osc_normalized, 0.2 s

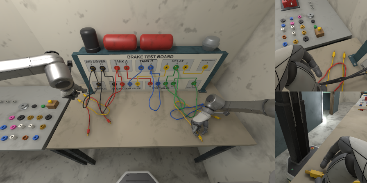R 385 -404 20, -55 -12 -83, -20 98 0, 12, tips 16 31 123, 18 71 124, 7 47 80, -11 44 71. L 554 321 244, 44 -35 -83, 1 -92 39, 10, tips 17 -32 122, 18 -70 124, 6 -46 80, -11 -43 71. Base. Head -1 47. Camera 134 -2 704, 68 -1 -73, -1 -100 0

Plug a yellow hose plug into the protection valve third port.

[-0.012, -0.006, -0.061, -0.001, -0.006, -0.006, 0.77, 0.000, 0.000, 0.000, 0.000, 0.000, 0.000, 0.000, 0.000, 0.000, 0.000, 0.000, 0.000, 0.000, 0.000, 0.000, 0.000, 0.000, 0.000, 0.81, 0.000, 0.000, 0.000, 0.000, 0.000, 0.000, 0.000, 0.000, 0.000, 0.000, 0.000, 0.000, 0.000, 0.000, 0.000, 0.000, 0.000]
